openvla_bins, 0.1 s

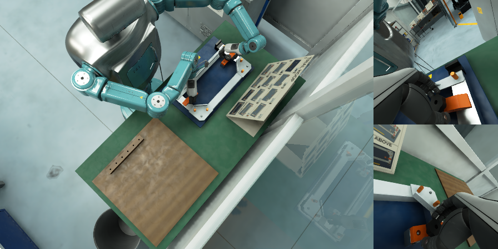R 30 -158 1192, 0 23 97, 2 97 -23, 42, tips 15 18 124, 21 75 125, 4 75 125. L 237 -385 1243, 0 22 97, 95 30 -6, 42, tips 15 -18 124, 22 -75 125, 4 -75 125. Base. Camera 1201, 0 -23 -97

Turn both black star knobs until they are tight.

128 128 128 128 123 106 113 128 128 128 128 128 128 128 128 128 128 128 128 128 123 107 115 128 128 128 128 128 128 128 128 128 128 128 128
